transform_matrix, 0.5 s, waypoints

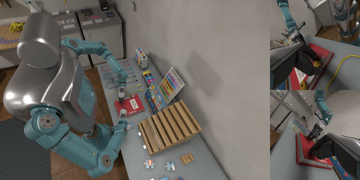R 325 35 36, 9 50 -86, 16 84 51, 0, tips 15 49 121, 24 51 126, 6 54 126. L 309 164 43, -1 2 -100, 7 100 2, 34, tips 16 -21 124, 24 -70 125, 6 -69 125. Base. Camera 362 -462 1020, 6 59 -80, 100 -8 1
right matrix: -0.983 0.159 0.094 0.325 0.185 0.844 0.504 0.035 0.001 0.513 -0.858 0.036; gripper: 0.000; thumb: 0.015 0.049 0.121; index: 0.024 0.051 0.126; middle: 0.006 0.054 0.126
left matrix: -0.998 0.066 -0.008 0.309 0.066 0.998 0.016 0.164 0.009 0.016 -1.000 0.043; gripper: 0.034; thumb: 0.016 -0.021 0.124; index: 0.024 -0.070 0.125; middle: 0.006 -0.069 0.125
base: 0.000 0.000 0.000

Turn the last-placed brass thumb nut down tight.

right matrix: -0.982 0.167 0.092 0.324 0.190 0.849 0.492 0.033 0.004 0.501 -0.866 0.029; thumb: 0.016 0.047 0.122; index: 0.023 0.047 0.124; middle: 0.006 0.047 0.123
left matrix: -0.668 -0.745 -0.003 0.309 -0.745 0.668 0.005 0.161 -0.002 0.006 -1.000 0.045; gripper: 0.031; thumb: 0.015 -0.024 0.124; middle: 0.006 -0.070 0.125
